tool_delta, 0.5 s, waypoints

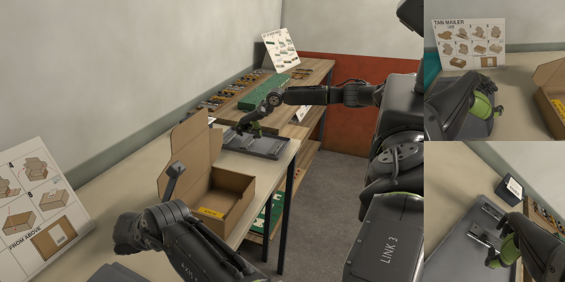R 146 611 1251, 0 100 -1, -88 1 47, 28, tips 16 17 106, 16 77 108, 6 44 74, -10 40 66, -21 39 59. L -143 480 524, 14 82 55, 97 -1 -24, 36, tips 15 -21 124, 21 -72 126, 4 -73 125, -12 -73 121, -27 -75 110. Base. Camera 638, -1 44 90, 100 2 0

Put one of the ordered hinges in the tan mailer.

R499501528500500501501t500500500i500500500m500500500r500500499l501500500 L500500500500500501500t500499500i500500500m500499500r500500500l500500500 B500500500
